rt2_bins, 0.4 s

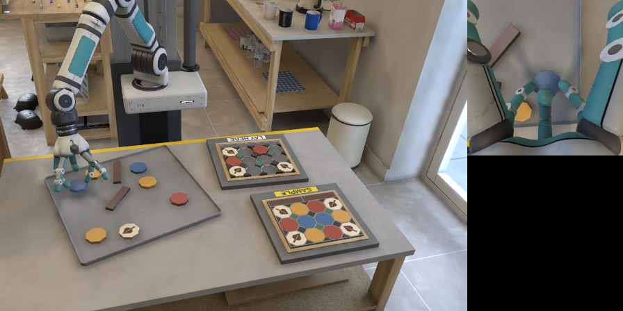R 559 -286 61, 40 8 -91, -61 -72 -33, 99, tips 0 -119 127, 111 -36 130, 22 25 149, 12 -17 93, -28 -6 148. Base. Camera 1738 -170 969, -78 25 -58, 27 96 6

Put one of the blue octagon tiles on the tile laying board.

0 121 213 139 127 128 170 120 128 128 128 128 128 128 128 128 128 128 128 128 128 128 128 128 128 128
